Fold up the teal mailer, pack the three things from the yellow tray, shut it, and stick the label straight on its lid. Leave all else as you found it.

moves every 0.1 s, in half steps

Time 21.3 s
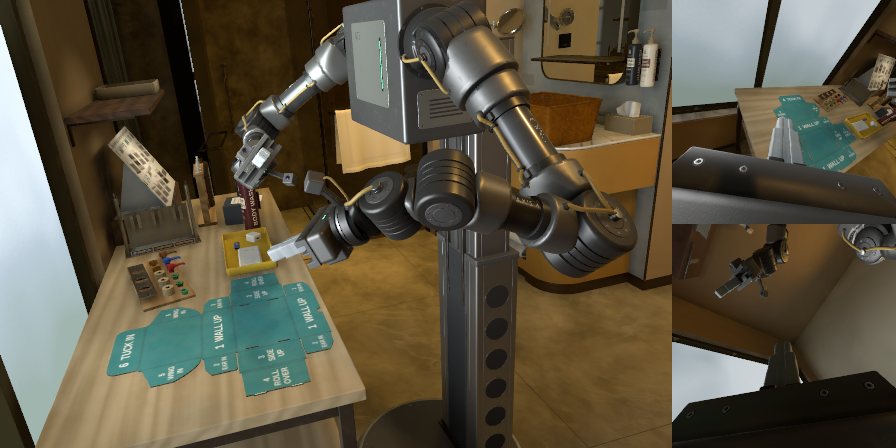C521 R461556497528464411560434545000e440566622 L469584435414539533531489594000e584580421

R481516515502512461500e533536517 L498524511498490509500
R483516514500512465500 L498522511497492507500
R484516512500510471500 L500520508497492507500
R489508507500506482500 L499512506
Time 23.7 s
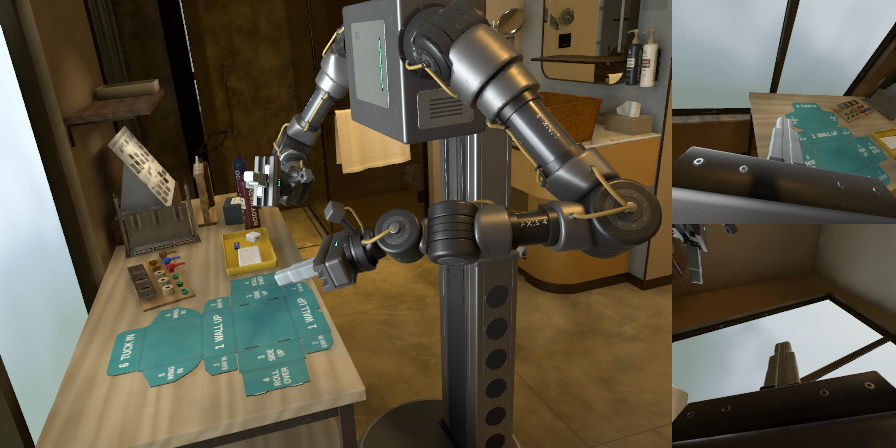C521 R449570507479461411509408538000e461585631 L468598441406531513513496599000e597579429

R479536527497514460500e539522512 L502528516496488501500
R481538527497514460500e539522510 L503528516496488499500
R482540529498514462500e539520510 L503530516498488498500
R484542528496514462500e543522511 L503530516498490498500
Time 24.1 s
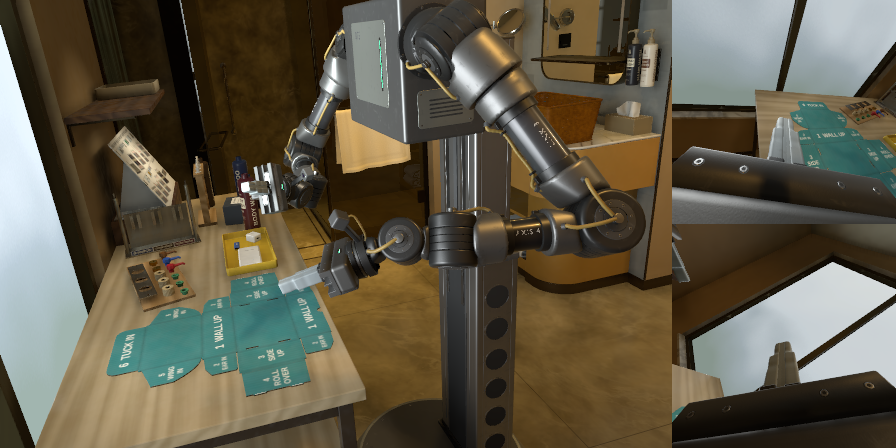C521 R446577512461467414488409540000e469589634 L469603444405532505505498600000e598585440

R484542530496516462500e543520509 L503530516498490498500
R487544532496516462500 L503530516498488498500
R489544531496516462500 L503530516497488497500
R489546533494516462500 L504530518497488497500
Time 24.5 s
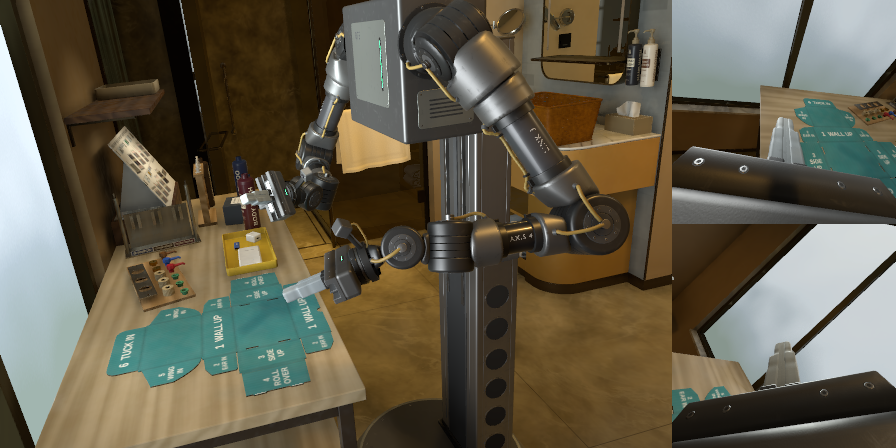C521 R443585518445477419470416545000e477593636 L469609447406533498498500600000e599590452

R489546535494516462500 L504530520497490495500
R489548535494516462500 L504532520499490494500
R492550537494518462500 L504530520499490494500
R494552536494518462500 L505532521499490494500
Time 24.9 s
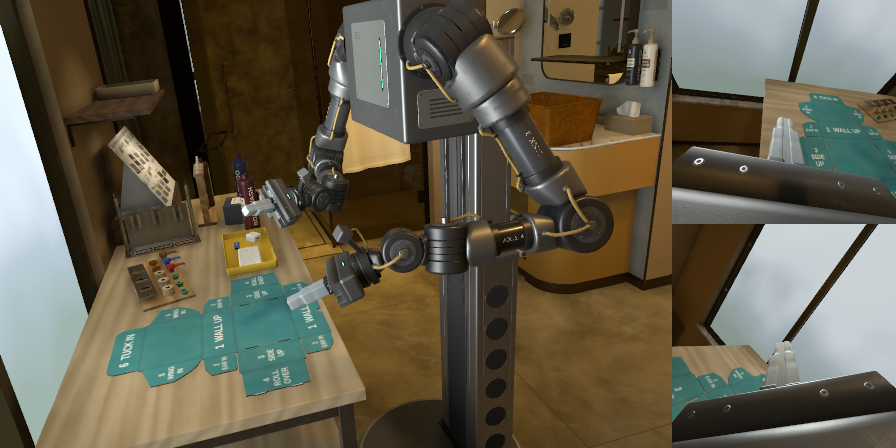C521 R441595525433489427455428553000e486595637 L470615451407536491491502600000e598593464

R496552538494518462500 L505532521499490494500
R497552540494520464500 L507532521498490492500
R499552541494520464500e533508503 L507532523500490492500
R501554543494520464500 L508532525500492492500
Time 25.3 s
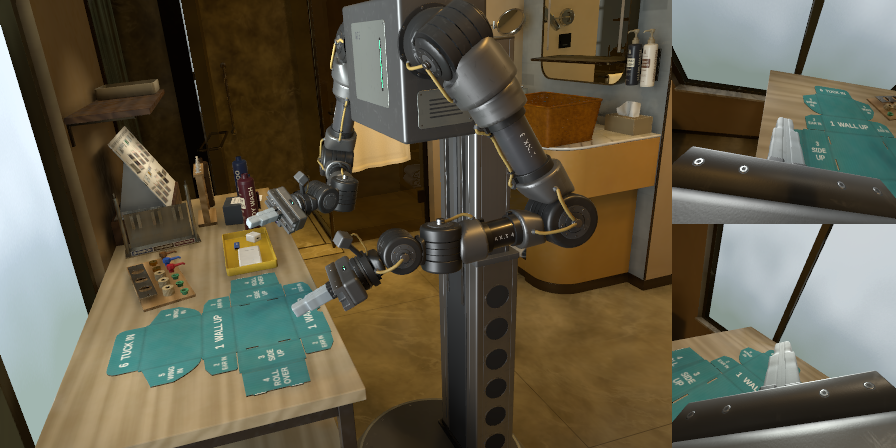C521 R440605533423504436446443562000e493597638 L471621455410540485484503599000e597594477

R503552542494522464500 L506532525500492492500
R504554544494522464500 L506532525500492490500
R508554543492522465500 L506532527502492489500
R508554547493524467500 L506532527502492489500
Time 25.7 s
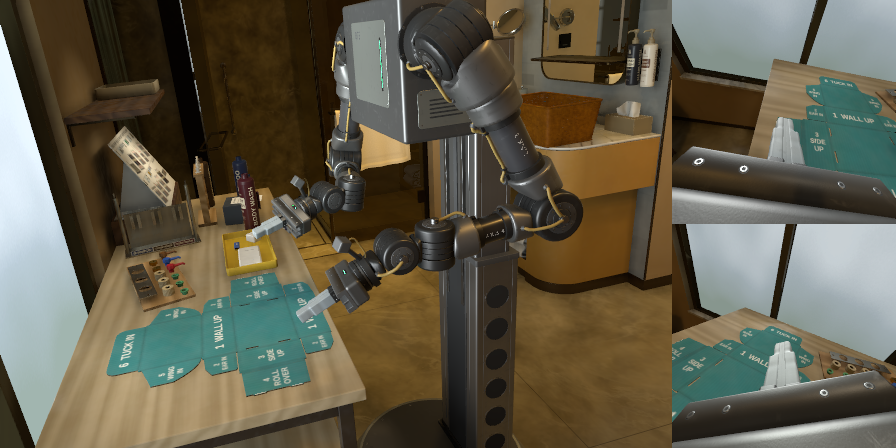C521 R441615541418520447444459572000e500598639 L472628460413546480479504598000e596595487

R510554547493526467500 L507532529502492489500
R513554548495526466500 L508532529501494487500
R515554548495526468500e527502500 L509532531501494487500
R517554549495526468500e525502501 L507532531502494489500
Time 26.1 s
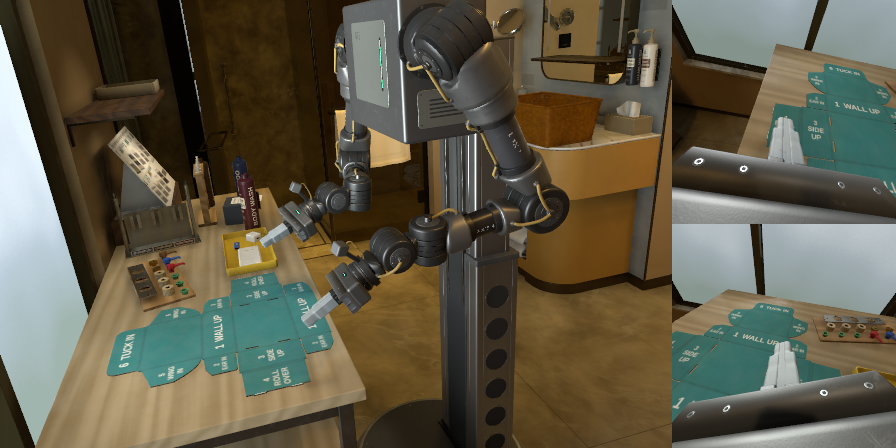C521 R443626551416537460449474582000e507599639 L474634466418553477476505597000e593594498

R519556549493526469500 L505536534504496489500e487498534
R521560551493528471500 L505538534503496487500e492502512
R525562550493528471500 L505540534505496487500e492504500
R527564549495530470500 L508544535505496487500e491506496
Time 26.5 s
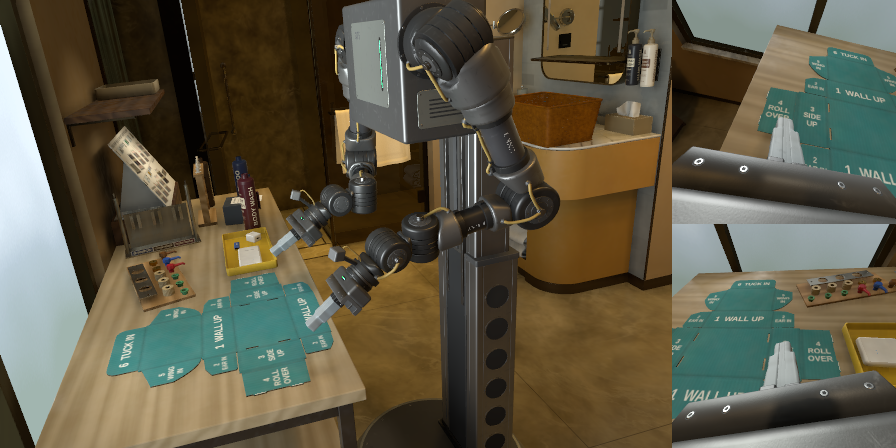C521 R448638560419552473461487591000e512600640 L475641472423559476473505596000e591594502

R528564551495530470500 L508546535505498487500e488504503
R526556543497526476500 L507540531504498489500e489504507
R520544536498520480500 L504532526504498491500e491504504
R513528524497512488500 L502520516e495506495
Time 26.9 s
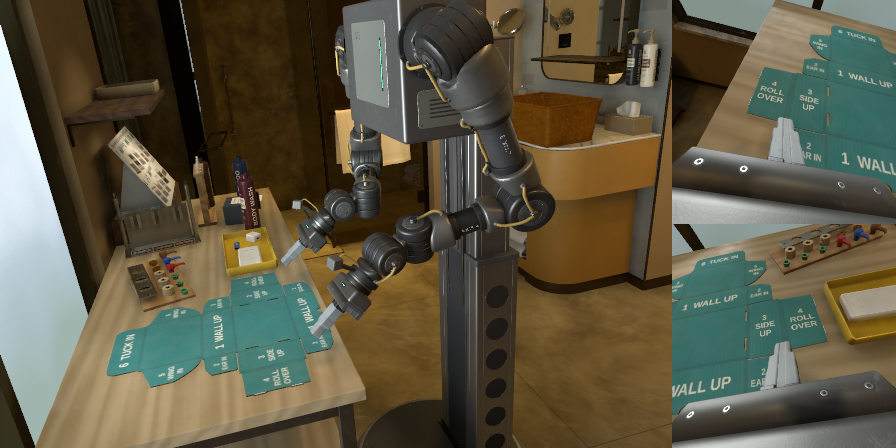C521 R452648569425565485476495597000e517600639 L476649478428566476472504596000e589595502

R507514513499506494500 L502510508502500498500e497504486
R503506503500502498500 L502504502e499502488
Le500502492
hold
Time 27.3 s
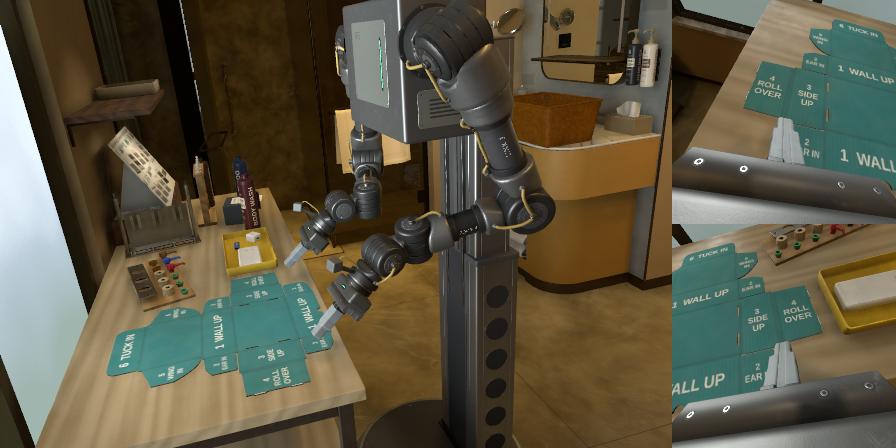C521 R453650570427567486479497598000e517600640 L477650479429567477472503596000e589595501

hold
hold
R500516498 L500516498
R499532496500502500500 L500534498
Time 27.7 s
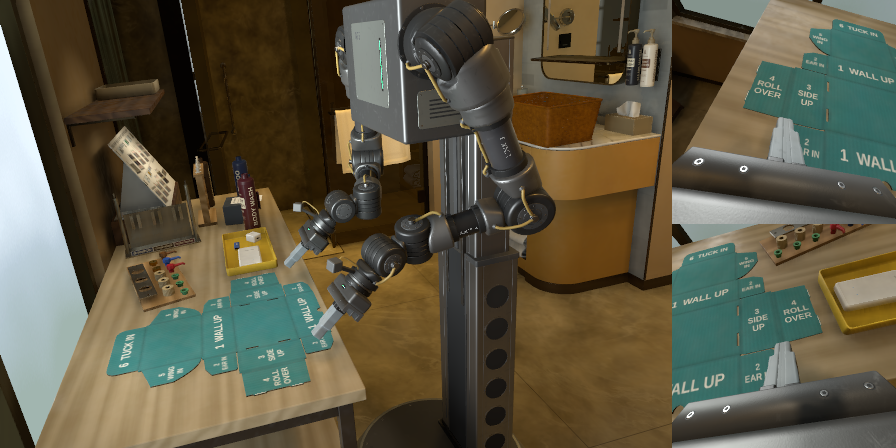C521 R453651570427567486479497598000e517600640 L476651479429567477472503596000e589596500

R501544496 L500546498500500498500
R501542496 L498544500
R502538498 L498538500
R502530498 L498530502
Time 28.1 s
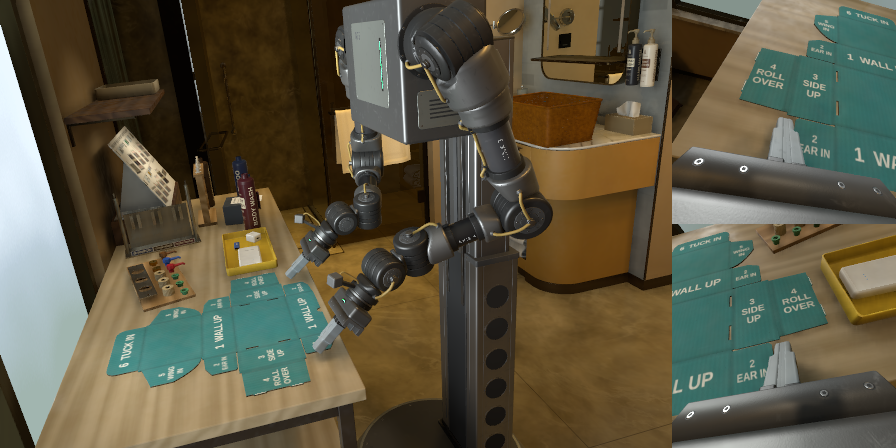C521 R453659570427567487480497598000e517600638 L476659479430567476472504596000e587597498

R504518491 L500518510
R504506483 L498506517
R506502482 L498502517
L496502511
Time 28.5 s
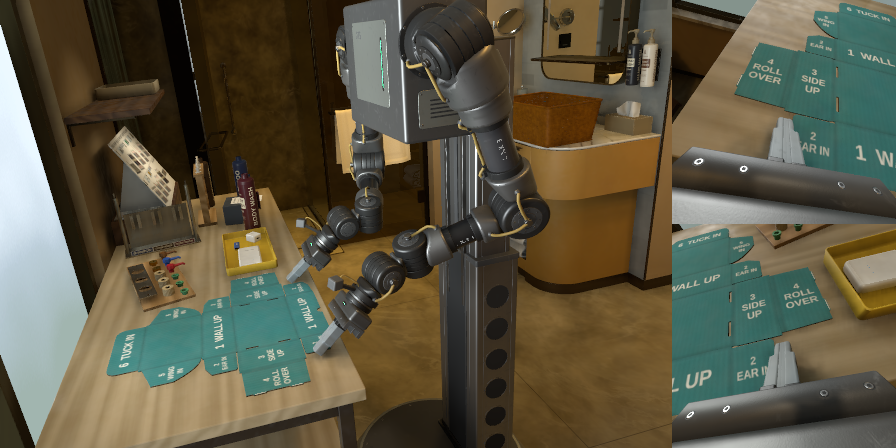C521 R454661568426566488480496598000e517601636 L476661481430567476471504596000e586597500

R501502494
hold
hold
R501502494
L497502505
